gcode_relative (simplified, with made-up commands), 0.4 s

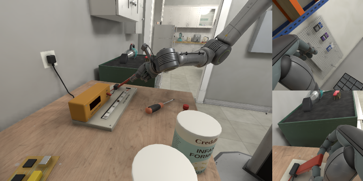R 605 -615 90, 50 -55 -67, -75 -67 0, 12, tips 21 34 128, 21 74 130, 8 53 75, -12 51 67, -26 49 61. L 635 336 256, 79 -59 17, -48 -77 -42, 114, tips 18 13 147, 25 -124 148, 5 -124 149, -15 -125 145, -33 -123 122. Camera 943 -74 315, -51 -75 -42, -83 55 3

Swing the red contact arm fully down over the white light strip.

T1 G91 G1 X-7.6 Y9.2 Z-31.4 A0.7 B0.8 C0.0 S0.0
T2 G91 G1 X0.0 Y0.1 Z0.0
